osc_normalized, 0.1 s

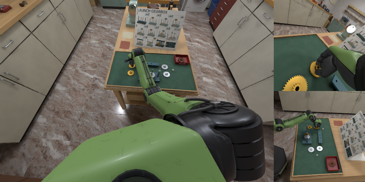R 667 -139 31, 0 0 -100, 100 4 0, 11, tips 15 33 124, 24 60 125, 6 59 125, -10 41 60. Base. Camera 110 -18 639, 43 -13 -89, -29 -96 0

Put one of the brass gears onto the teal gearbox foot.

[0.000, 0.000, 0.037, 0.000, 0.000, 0.000, 1.00, -0.001, 0.006, -0.002, 0.000, 0.000, 0.000, 0.000, 0.000, 0.000, 0.000, 0.007, -0.018, 0.000, 0.000, 0.000]
